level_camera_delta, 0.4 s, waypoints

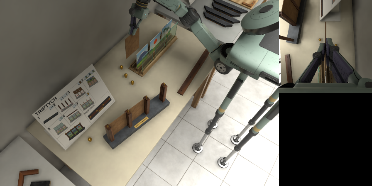R -38 975 1002, -30 89 -35, -77 -1 64, 2. Base. Camera 1360, 0 85 53, 100 0 0

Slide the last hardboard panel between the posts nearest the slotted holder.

R517488336498510502498 B500500500
